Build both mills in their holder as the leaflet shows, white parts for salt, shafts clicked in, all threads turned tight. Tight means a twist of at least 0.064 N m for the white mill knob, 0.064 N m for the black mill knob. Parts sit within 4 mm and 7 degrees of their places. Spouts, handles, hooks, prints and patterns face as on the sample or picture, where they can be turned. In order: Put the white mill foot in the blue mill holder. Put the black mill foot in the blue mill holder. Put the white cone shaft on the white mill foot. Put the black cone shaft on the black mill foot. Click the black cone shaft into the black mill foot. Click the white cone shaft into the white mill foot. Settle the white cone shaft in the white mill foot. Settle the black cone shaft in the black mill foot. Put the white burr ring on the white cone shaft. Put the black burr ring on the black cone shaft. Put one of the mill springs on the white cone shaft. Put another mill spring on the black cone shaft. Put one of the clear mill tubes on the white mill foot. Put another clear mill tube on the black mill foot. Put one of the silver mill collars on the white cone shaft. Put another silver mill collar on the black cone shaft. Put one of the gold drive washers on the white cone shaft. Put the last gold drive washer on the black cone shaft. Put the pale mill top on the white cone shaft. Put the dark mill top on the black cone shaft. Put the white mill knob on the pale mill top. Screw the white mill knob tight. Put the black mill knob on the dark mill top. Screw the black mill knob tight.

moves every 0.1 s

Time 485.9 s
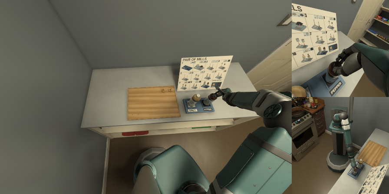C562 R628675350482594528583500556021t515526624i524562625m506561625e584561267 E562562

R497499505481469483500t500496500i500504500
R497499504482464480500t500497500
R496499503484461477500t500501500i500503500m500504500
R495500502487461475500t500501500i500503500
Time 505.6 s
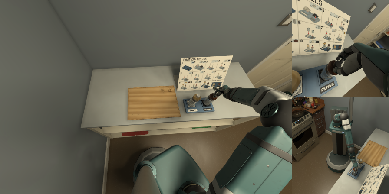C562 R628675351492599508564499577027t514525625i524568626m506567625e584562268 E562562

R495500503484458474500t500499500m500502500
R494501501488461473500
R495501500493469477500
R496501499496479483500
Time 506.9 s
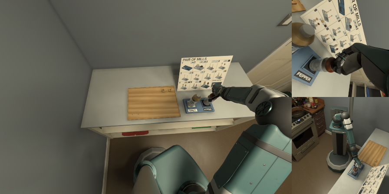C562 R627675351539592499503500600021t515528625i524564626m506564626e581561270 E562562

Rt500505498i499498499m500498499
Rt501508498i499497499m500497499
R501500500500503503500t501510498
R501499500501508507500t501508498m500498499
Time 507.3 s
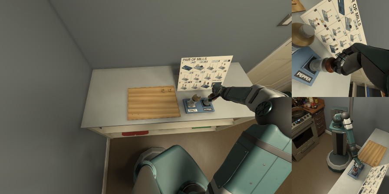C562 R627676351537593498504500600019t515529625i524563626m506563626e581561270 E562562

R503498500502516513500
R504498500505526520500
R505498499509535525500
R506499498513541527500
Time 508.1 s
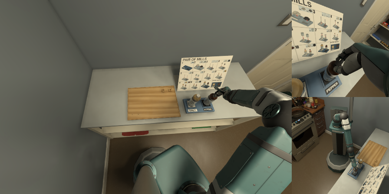C562 R628675350483595525581500559019t515530624i524563626m506563625e584561268 E562562

R501500498509512506500
hold
R500500500501501500500
R500500500
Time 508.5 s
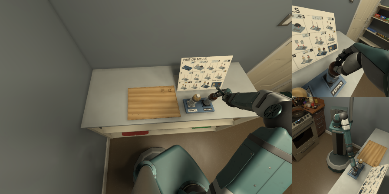C562 R628675350481592534587500550019t514530624i524563626m506563625e584561267 E562562

R500500500500500500500
R500500500498498499500t501503499i500498499m500499499
R500500501495493497500t499500500i500499500m500499500
R499499503490486493500t500498500i500502500m500502500
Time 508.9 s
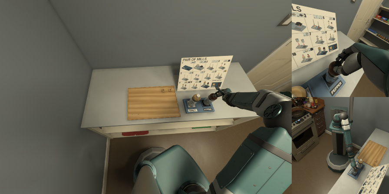C562 R628675350481593530585499553020t515529625i524563626m506563625e584561267 E562562

R498499504484477488500t500496500i500505500m500505500
R497499504482469483500t500496500i500505500
R496499504482463479500
R496500503485463478500t500499500i500502500
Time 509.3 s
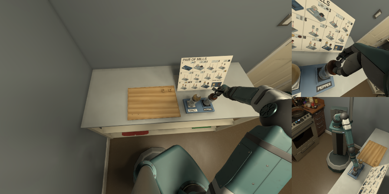C562 R628675351498600503555499583028t514525625i524568626m506568625e583562269 E562562

R495500502488465477500
R495501500492471480500t501501500
R497501500495480485500
R498500500498489491500
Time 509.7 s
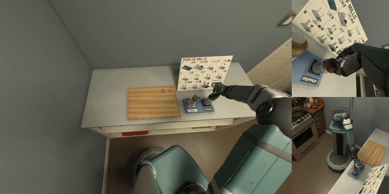C562 R627675351527596495516500599029t515525625i524569626m506568625e581562270 E562562

R499500500i500499500
hold
hold
Rt500506500i500493500m500495501
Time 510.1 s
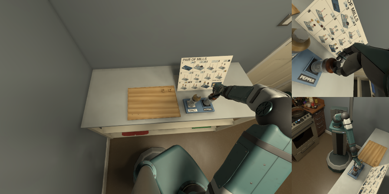C562 R627675351530595496512500599028t515525625i524568626m506568625e581561270 E562562

hold
Rt500506500i500493500m500495500
Rt500500499i499497499m500494499
Rt500502499i499497499m500498499
Rt500507498i499496499m500497499
Rt501512498i499494499m500497499
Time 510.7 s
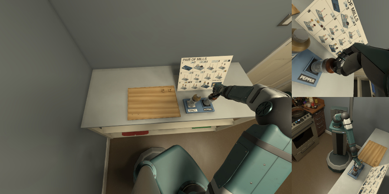C562 R627675351530595496513500599020t515528625i524562626m507562626e581561270 E562562

Rt501513497m500496498
R501499500500502502500i499494498
R501499500501506505500
R502499500503513510500
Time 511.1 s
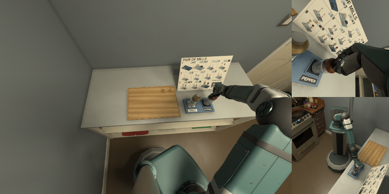C562 R627675351525597495519500598018t515529625i524562626m507563625e581562270 E562562

R504499499505521516500i499494498m499495498
R505499499508528519500
R505499498511533521500
R504499497513534520500t502512497i499494498
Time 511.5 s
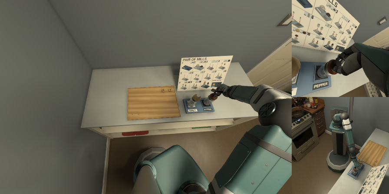C562 R628675351496600503557500582018t515529624i524561626m506563625e583562269 E562562

R503500496515531518500
R502500497514525513500
R502500497511518509500
R501499498507510505500t501510497m500496499
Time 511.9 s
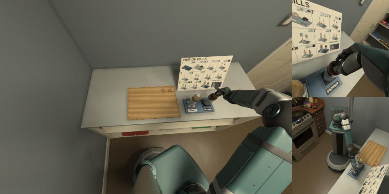C562 R628675350483596524581500559017t515530624i524561626m506562625e584561268 E562562

R500499499503504502500t501508498i499495498m500497499
hold
hold
Ri499495499
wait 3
R500500500t501504499i499497499m500498500
Rt500501500i500500499m500499500
Rt500498500i500502500m500502500
Rt500496500i500505500m500505500
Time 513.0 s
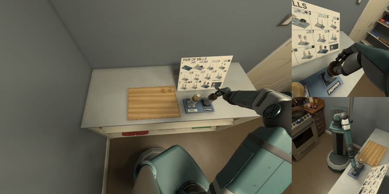C562 R628675350482595525582500558021t514527625i525563626m506563625e584561267 E562562

Rt500495500i500508500m500507500
Ri499506500m500505500
Rt501499500
Ri499500500
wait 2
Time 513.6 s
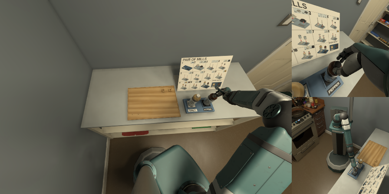C562 R628675350482595526582500558030t515524625i524569626m506569625e584561267 E562562

R500500501496494497500t500501500i500499500m501499500
R499500502491486493500
R498499504485474486500
R496499504482465480500
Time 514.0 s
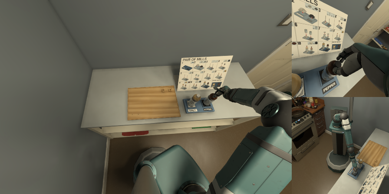C562 R628675351489599511568499573028t515525625i524568626m507568625e584562268 E562562

R495500503484460476500
R495500501487461475500
R495500500491469479500
R497500500495479485500
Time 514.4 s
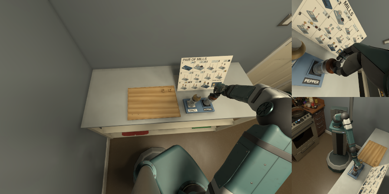C562 R627675351523597495521500598028t515525625i524568626m507568625e582562270 E562562

R498501500498489492500
hold
R500500500
hold
Rt500506500i500494500m500496500
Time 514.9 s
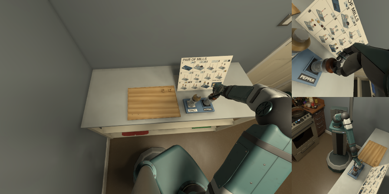C562 R627675351530595495512501599028t515525625i524568626m507568625e581562270 E562562

hold
Ri500494500m500495501
Rt500499500i500496500m500495501
Ri500499499m500495500
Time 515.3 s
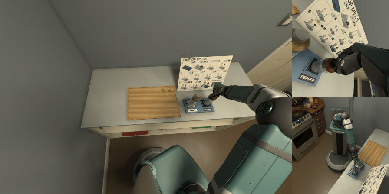C562 R627675351530595495512501599021t515528625i524563626m507564626e581562270 E562562

Rt500504499i500497499m500499499
Rt501510498i500496499m499499499
Rt501512497m499498498
R500500500501501500500i499495499
R501499500501504503500
